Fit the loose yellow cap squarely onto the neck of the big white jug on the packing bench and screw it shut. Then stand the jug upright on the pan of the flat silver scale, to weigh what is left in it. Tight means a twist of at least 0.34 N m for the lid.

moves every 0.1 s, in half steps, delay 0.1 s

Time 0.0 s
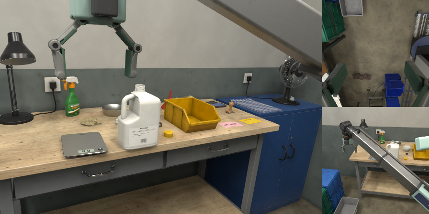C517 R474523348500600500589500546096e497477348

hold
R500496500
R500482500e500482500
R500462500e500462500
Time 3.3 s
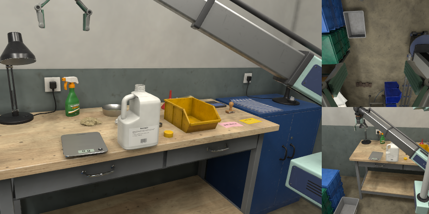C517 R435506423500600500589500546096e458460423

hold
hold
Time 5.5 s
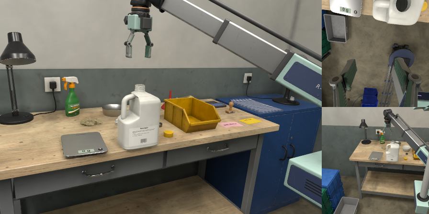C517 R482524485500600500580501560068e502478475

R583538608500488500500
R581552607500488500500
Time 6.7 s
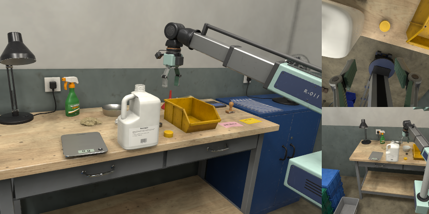C517 R516563531500600500569500573068e535513516

R529636544501492502500
R523640533501494502500
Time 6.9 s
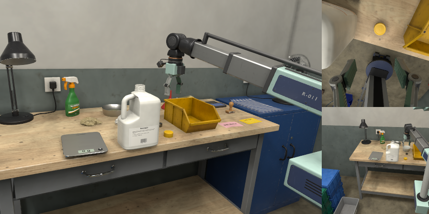C517 R518574535500600500567500574068e537522520

R515642524501494502500
R507634515
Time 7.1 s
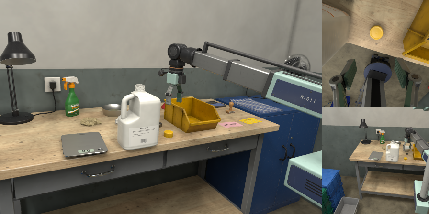C517 R519582537500600500566500575068e538527521

R502622509
R497600503
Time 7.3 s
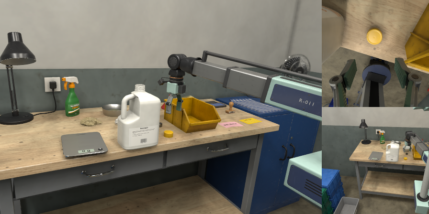C517 R520593538500600500565500576068e539536522

R497578500
R496548498
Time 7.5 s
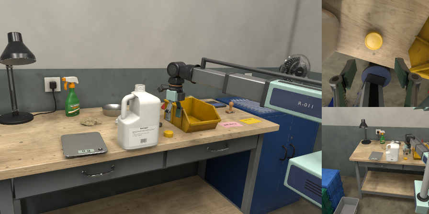C517 R520601538500600500565500576068e539544522

hold
hold
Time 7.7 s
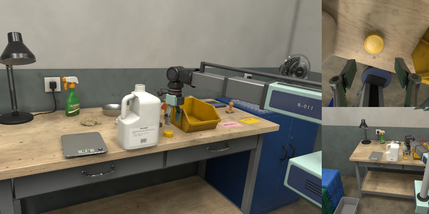C517 R519605538500600500565500576068e539549522

R500502500
hold
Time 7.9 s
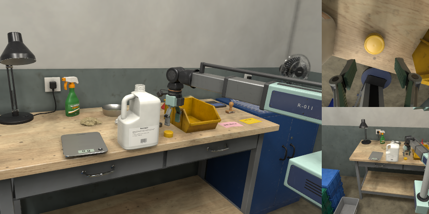C517 R519605538500600500565500576068e539549522

hold
R491526508
R480550514
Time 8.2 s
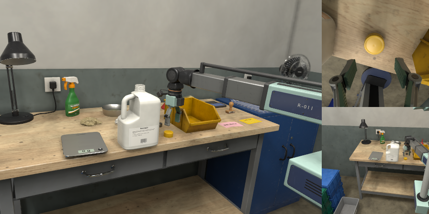C517 R519605538500600500565500576068e539549522

R477572516
R482576513
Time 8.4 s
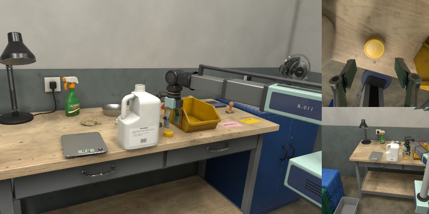C517 R517611540500600500565500576068e536554523

R491568508
R497552503
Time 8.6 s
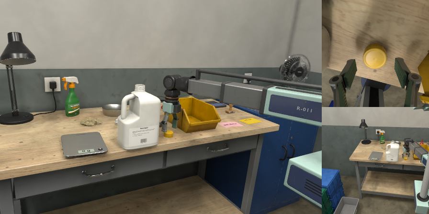C517 R516617540500600500565500576068e535559524

R498534501
hold
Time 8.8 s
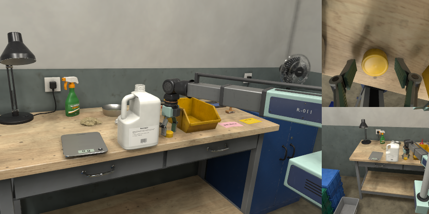C517 R516620540500600500565500576068e535562524

hold
R500502500500500500460
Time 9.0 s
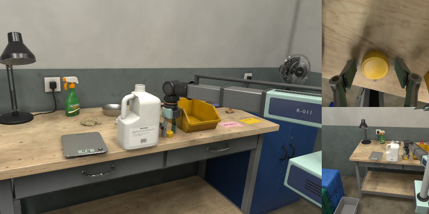C517 R516621541500600500565500576068e535563524

R500500500500500500460
R500500500500500500460
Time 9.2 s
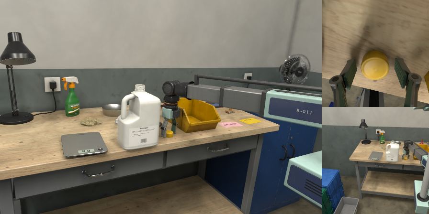C517 R516621541500600500565500576065e535563524

R500500500500500500460
R500500500500500500490
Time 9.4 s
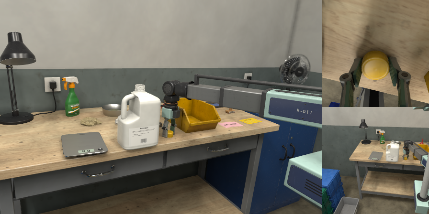C517 R516621541500600500565500576046e535563524

R500500500500500500490
R500500500500500500490
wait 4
R500482500
R500460500500498500500
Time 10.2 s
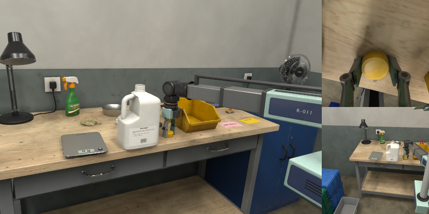C517 R516621540500600500565500576046e535563524

R499432498500484500500
R499410498500466500500
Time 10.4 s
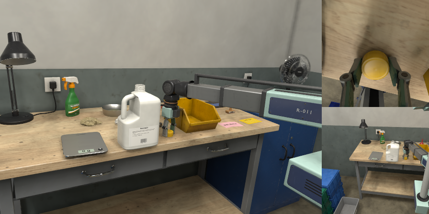C517 R516618541500600500565500576046e535559524

R497390497500442500500
R495374497500422500500
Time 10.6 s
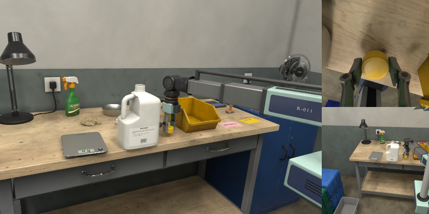C517 R516613540500600500560500580046e535556524

R492366494500406500500
R489364493499394498500
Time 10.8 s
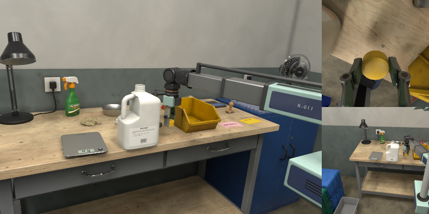C517 R516603540500600500544500590046e535548524

R487362490499384498500
R484362487500376500500
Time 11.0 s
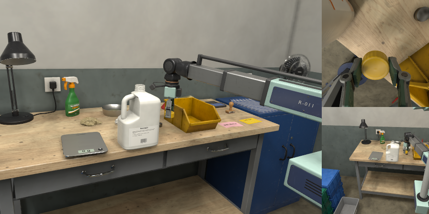C517 R515590540500600500511500599046e534534524

R482362484500370500500
R476364481500366500500
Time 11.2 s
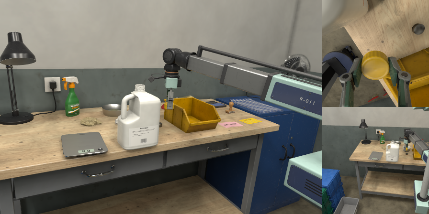C517 R514582539500600500486500599046e533529523

R471366477500362500500
R465368474500360500500
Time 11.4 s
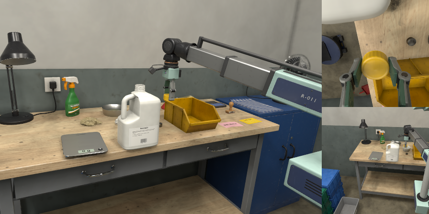C517 R512569537500600500445500583046e530515522

R457372468500360500500
R450378461500362500500
